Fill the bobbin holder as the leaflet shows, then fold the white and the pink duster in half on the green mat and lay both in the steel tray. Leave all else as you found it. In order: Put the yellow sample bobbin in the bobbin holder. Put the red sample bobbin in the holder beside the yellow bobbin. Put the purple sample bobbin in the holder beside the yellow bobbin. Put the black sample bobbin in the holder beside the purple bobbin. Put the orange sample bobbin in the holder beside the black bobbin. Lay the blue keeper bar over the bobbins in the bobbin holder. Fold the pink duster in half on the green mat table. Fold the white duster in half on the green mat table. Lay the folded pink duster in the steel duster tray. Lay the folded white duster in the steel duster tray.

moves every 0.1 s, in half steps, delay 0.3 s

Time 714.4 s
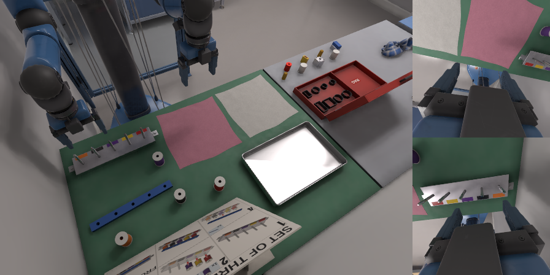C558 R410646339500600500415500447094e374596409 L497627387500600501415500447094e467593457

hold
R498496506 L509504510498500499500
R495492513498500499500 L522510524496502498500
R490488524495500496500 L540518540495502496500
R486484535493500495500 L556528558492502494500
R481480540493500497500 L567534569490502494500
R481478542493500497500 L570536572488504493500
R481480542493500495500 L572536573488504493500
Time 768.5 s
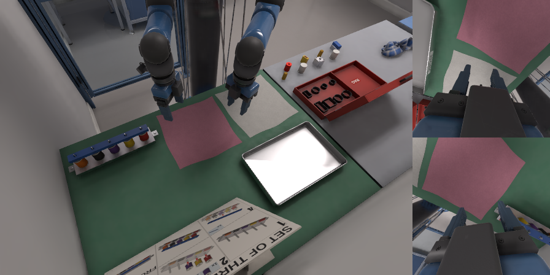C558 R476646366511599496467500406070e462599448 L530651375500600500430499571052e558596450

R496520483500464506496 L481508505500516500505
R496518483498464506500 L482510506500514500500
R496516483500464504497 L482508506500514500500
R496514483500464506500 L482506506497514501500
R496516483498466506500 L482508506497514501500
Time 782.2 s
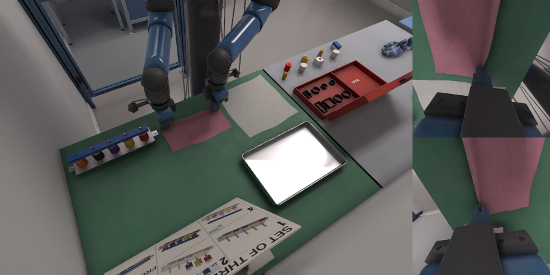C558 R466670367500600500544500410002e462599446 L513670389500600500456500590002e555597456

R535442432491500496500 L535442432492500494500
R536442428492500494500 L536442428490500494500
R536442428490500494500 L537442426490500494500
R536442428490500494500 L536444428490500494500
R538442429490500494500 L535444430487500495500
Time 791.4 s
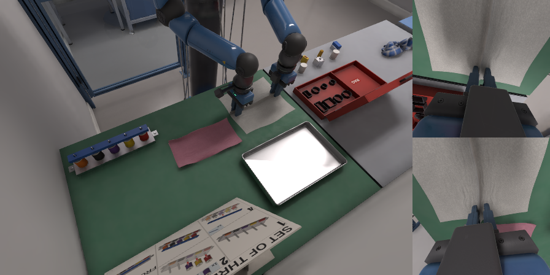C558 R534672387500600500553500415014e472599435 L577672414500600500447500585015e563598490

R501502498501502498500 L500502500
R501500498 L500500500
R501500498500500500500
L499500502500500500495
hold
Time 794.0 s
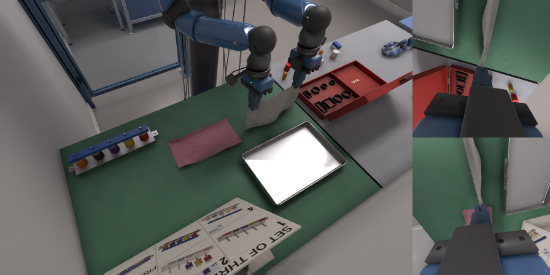C558 R542646373508599486552484416002e478597430 L586646399508599487448515584002e564599482

R474560541510500506500 L474560541510500506500
R477562534510500506500 L477562534510500506500
R481560529509500504500 L481560529508500506500
R484552524509500504500 L486550524507500505500
R489540517507500505500 L488540519505500504500
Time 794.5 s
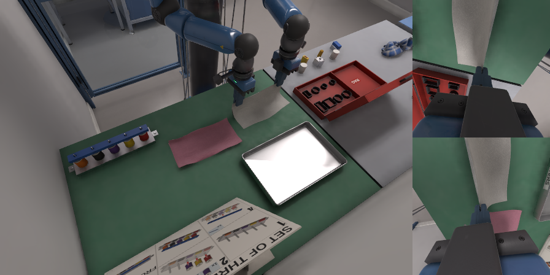C558 R533660388503600494552493415002e468599439 L577660415504600495448506585002e562596496

R494520508 L494522510
R496510505
hold
hold
R496508500502500501528 L497504501504500502529
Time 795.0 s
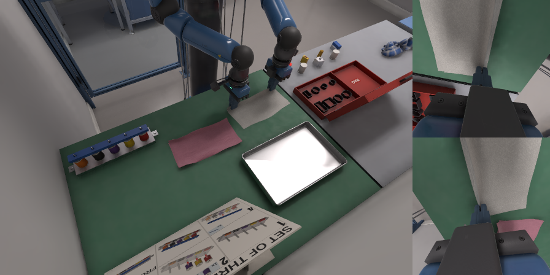C558 R531669392500600499553499415003e467599440 L574670419501600499447501585002e563596497

hold
R494508500 L497506501501500503500
hold
hold
L499498502
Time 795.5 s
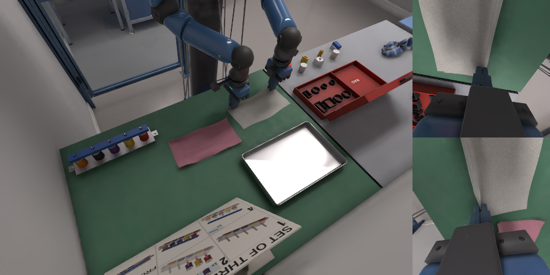C558 R530670393500600500553500415012e467599440 L574670419501600500448500585002e563596497

hold
hold
R500498500 L501496498
R497484501 L497482501
R492466503 L495462502502500501500
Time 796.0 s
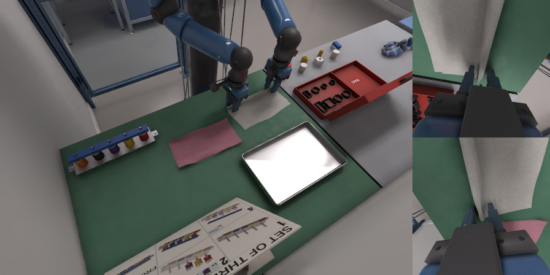C558 R530671393500600500553500415031e467599440 L574671420500600500448500585031e563596497

R489440500 L494436500
R486422488500502500500 L488420487
R468438457 L471438455500502500500
R451464426501504503500 L453464420502504501500
R442482409 L446482400502506501500
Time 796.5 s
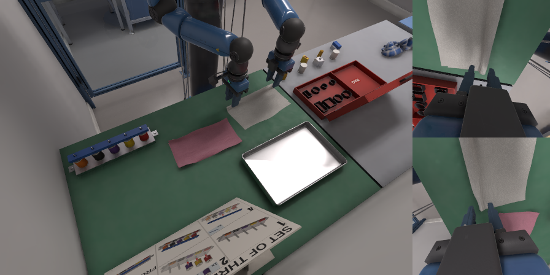C558 R528660392500600500552500415031e465599441 L573660419499600501447499585031e563596498

R439490401500504500500 L443490397
R436494402500504500500 L441492398499504502500
R437492407499504502500 L442490400499504502500
R437490407499504502500 L441490402499504502500
R437490405497504501500 L441490402500504500500
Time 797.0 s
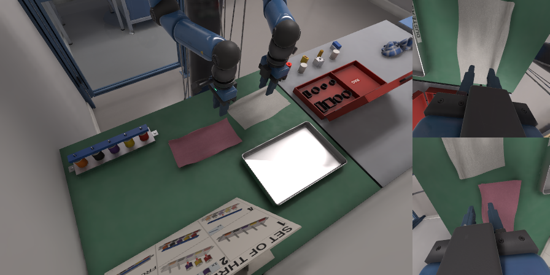C558 R514652371500600501549501413031e467599437 L559652396500600502451498587031e566599478

R437492405497504501500 L443490401498504499500
R437492405500504500500 L444492399497504501500
R442492409500504500500 L446492404499504502500
R448492420499504502500 L451492415500504500500
R460494440 L463492437
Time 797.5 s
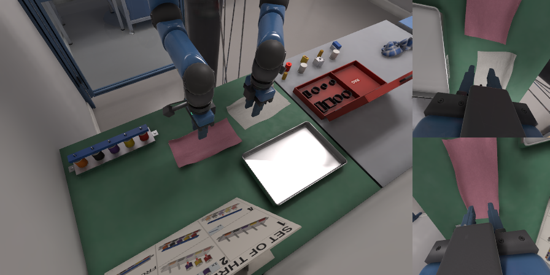C558 R496650345500600501546501411031e470597422 L542650368500600501454499589031e561596448

R475494461497502501500 L477494460497502501500
R487496484 L490496483
R496498498
R502498501500500500500
hold
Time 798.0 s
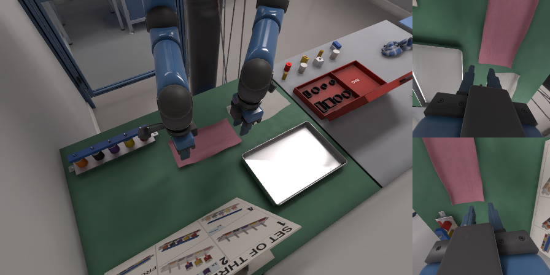C558 R485648328500600501543501410031e470592407 L531648350499600501457499590031e553586427

R500500500
L498502499
R500510500e500510500 L500510500e501510498
R500526500e500528500 L500526500e501526498
R501538503e500540500 L502540501e501538498
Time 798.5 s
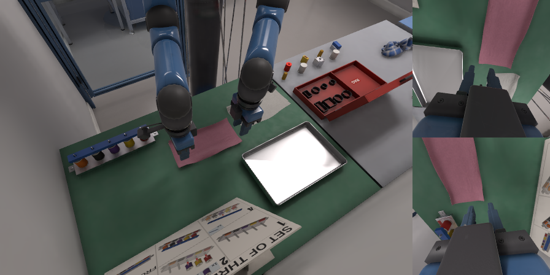C558 R485648328500600501543501410031e470591406 L532648350499600501457499590031e553586427

R500544500e500542500 L500544500e500540500
R500542500e500540500 L500542500e500540500
R500532500e500540500 L500532500e500538500
R500516500e500524500 L500514500e500524500
hold
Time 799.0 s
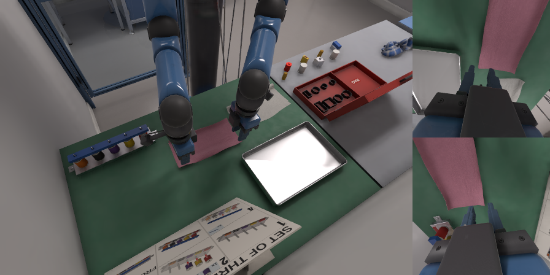C558 R484658328500600501543501410031e470599406 L532657350499600501457499590031e553593427

hold
hold
hold
R502514501 L500516500
R503530499 L500532500
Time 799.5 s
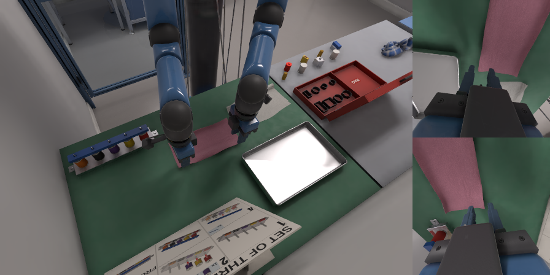C558 R484661328500600500543501410031e470604406 L532660350499600501457499590031e553598427

R503540497 L501542498
R503542497 L501544498499498497500
R503534499498500499500 L501536498
R502524501 L500524500
R499512502 L499512502
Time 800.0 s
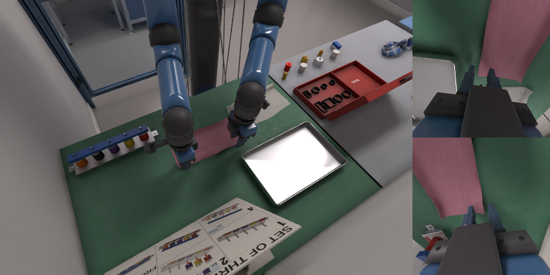C558 R485668328500600501543501410031e470604406 L532668350499600501457499590031e553598426

R498506504 L500506506
R498506506 L497506507
R496506509502500501493 L496506509500500500492
R495506513 L495506513
R495506513501500498485 L494506515502500501485
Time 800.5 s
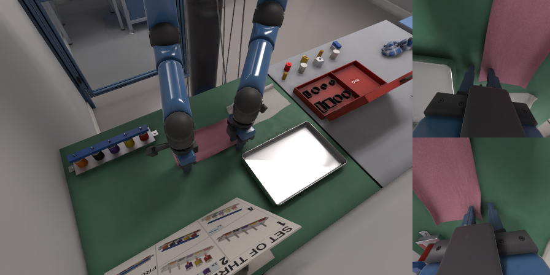C558 R485672327500600499543500410030e470603405 L532672350500600500456500590031e553597425

R493506512 L495506513
R495506507 L497506507
R498506504
R499506502
hold
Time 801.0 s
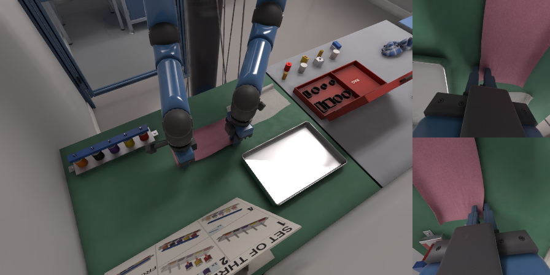C558 R484672330500600500543500410015e469605408 L530672353500600501456500590015e553598427

R498506504500500500493 L499506502500500500493
L498506504
hold
R498506504
hold
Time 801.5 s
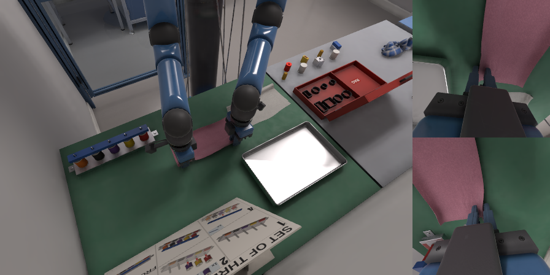C558 R484672330500600499544499410015e469605408 L530672353500600501456499590015e553599427

hold
L501506503500500500495
R499502502 L501504503
R499500502 L501500503
R499498502 L501498503
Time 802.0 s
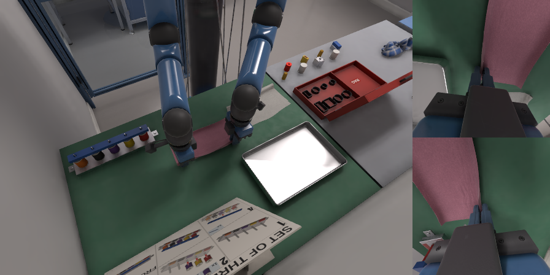C558 R484672330500600499544499410007e469605409 L530672353500600501456500590003e552599428

R499496502502500501495 L500496500
R500496500 L500496500
hold
R500498500
hold
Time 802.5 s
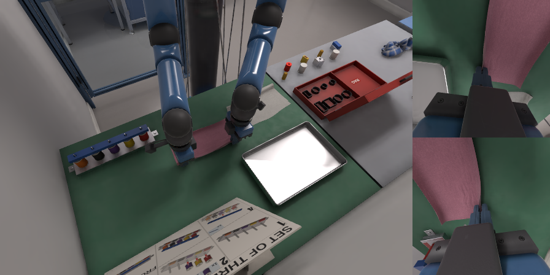C558 R484671330500600500544500410006e469605409 L530671353500600501456499590002e553599428

hold
hold
R500480500498500499500 L500480500
R500454500 L500456500498500499500
R499430502496500498500 L500430500494500498500
R501410503493500497500 L499410502493500497500
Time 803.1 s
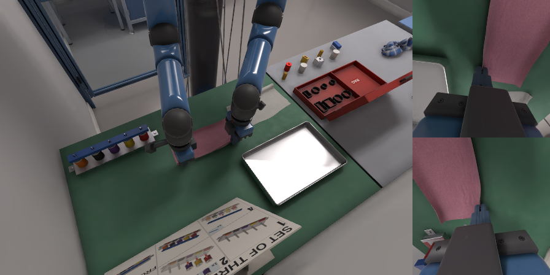C558 R484670330500600500544500410002e469605408 L530671353500600501456499590002e553599428

R502400501492500494500 L502398501492500494500
R507398499490500494500 L509398499490500494500
R532406496488500493500 L532406496486500492500
R562422491484498491500 L560422492484500491500
R590448485482498491500 L589450489484498491500
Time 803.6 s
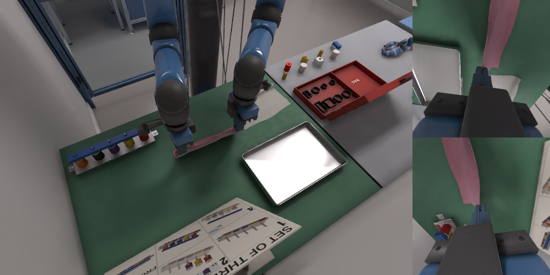C558 R484648330503600493543493410002e468606411 L531648353503600494456507590002e553601431

R609474482482498491500 L609474487482498491500
R614488480482498491500 L613486484482498491500
R613490477482498491500 L612490479483498489500
R610492470482498491500 L608494473483498489500
R607496462480498490500 L604498467480498490500
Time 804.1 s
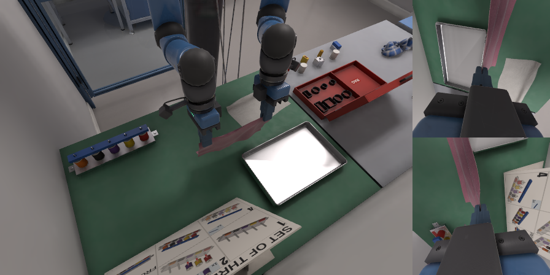C558 R506632326511597478543475413002e474605410 L552632350511597478456524587002e558603435

R603500456481498488500 L601500459480498490500
R600502451481498488500 L597502453481498488500
R595504442480498490500 L594504446481498488500
R591508438480498490500 L589506442480498490500
R589508437480498490500 L588508439480498490500
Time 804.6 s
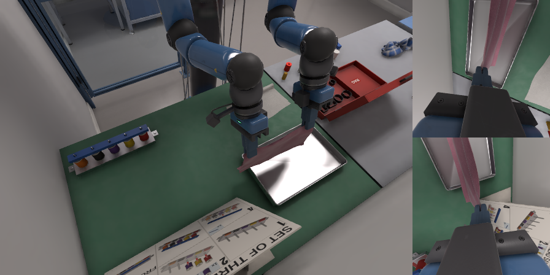C558 R536631316520590462542457420002e484601405 L582632340520590462458543580002e567605438

R587508436480498490500 L585508440480498490500
R583508439480498490500 L583506441480498490500
R577506443482498491500 L577506445482498491500
R560504455486498492500 L558506459488498493500
R539502468490500494500 L537504472492500494500
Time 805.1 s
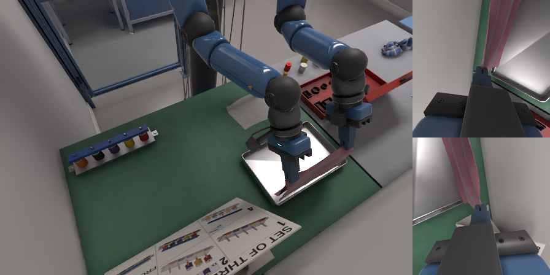C558 R559633301528581449539442428002e496591396 L604633325528581449461558571002e574602433

R517502485 L517500485
R502500496
L498496499498500499500
hold
hold
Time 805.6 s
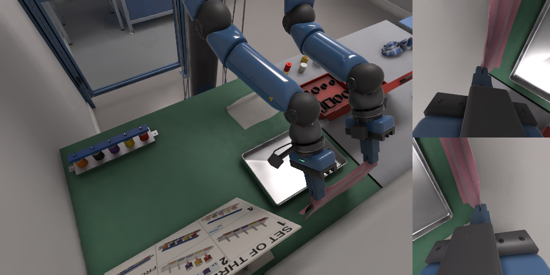C558 R574635290533574441536432436002e506579388 L618635315533574441464567565002e578599427

hold
hold
hold
hold
hold
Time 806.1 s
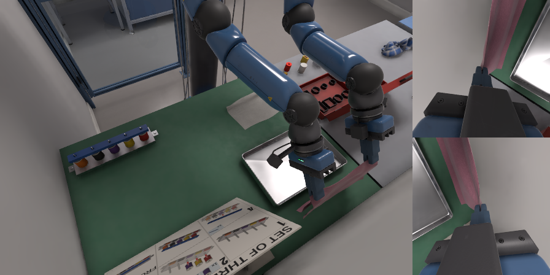C558 R573635290533573441536432436002e506579387 L618635315533574441464568564002e578599427

L499500502
R500500500 L499502502
R498514504 L498514506
R495530511 L494530510
R487542527502500501500 L486540524502498501500
